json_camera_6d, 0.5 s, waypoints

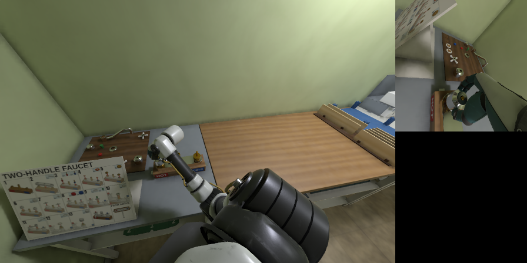R -203 142 688, -1 74 67, -91 -28 30, 44, tips 15 18 124, 23 77 125, 6 76 125, -10 43 56, -22 42 51. Base. Head -48 42. Camera 689, 0 -74 -67
{"arm": {"position": [-0.203, 0.142, 0.688], "rotation": [-0.415, 0.610, -0.675, -0.910, -0.284, 0.303], "gripper": 0.044, "thumb": [0.015, 0.018, 0.124], "index": [0.023, 0.077, 0.125], "middle": [0.006, 0.076, 0.125], "ring": [-0.010, 0.043, 0.056], "little": [-0.022, 0.042, 0.051]}, "base": [0.000, 0.000, 0.000], "head": [-0.837, 0.733]}

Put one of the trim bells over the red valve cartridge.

{"arm": {"position": [-0.203, 0.158, 0.703], "rotation": [-0.415, 0.610, -0.675, -0.910, -0.284, 0.304], "gripper": 0.029, "thumb": [0.015, 0.021, 0.124], "index": [0.023, 0.075, 0.125], "middle": [0.006, 0.075, 0.125], "ring": [-0.010, 0.044, 0.056], "little": [-0.022, 0.042, 0.051]}, "base": [0.000, 0.000, 0.000], "head": [-0.835, 0.733]}
